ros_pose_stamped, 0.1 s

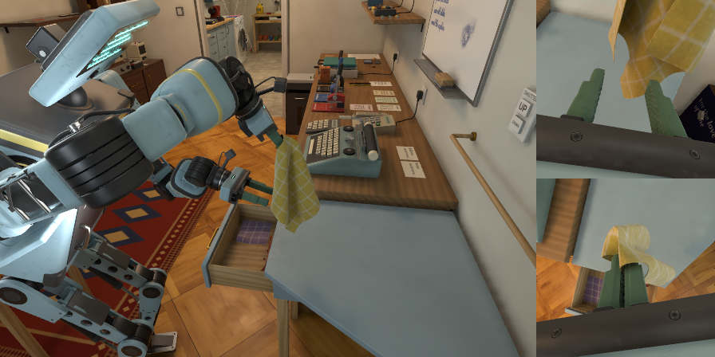R 603 -60 1122, 55 17 -82, 18 -98 -8, 2. L 562 -20 942, 91 -33 -25, -34 -94 0, 45. Base. Camera 546 -725 1459, 3 84 -55, 100 -5 -4
right_pose: {position: {x: 0.6029, y: -0.0597, z: 1.1219}, orientation: {x: -0.950, y: -0.073, z: -0.296, w: 0.067}}
right_gripper: {position: 0.0018}
left_pose: {position: {x: 0.5620, y: -0.0204, z: 0.9416}, orientation: {x: 0.780, y: -0.134, z: 0.602, w: 0.105}}
left_gripper: {position: 0.0452}
base: {forward: 0.0000, left: 0.0000, turn_left: 0.000}

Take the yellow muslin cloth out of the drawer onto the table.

right_gripper: {position: 0.0025}
left_pose: {position: {x: 0.5707, y: -0.0152, z: 0.9407}, orientation: {x: 0.768, y: -0.128, z: 0.619, w: 0.105}}
left_gripper: {position: 0.0382}
base: {forward: 0.0001, left: 0.0000, turn_left: 0.000}
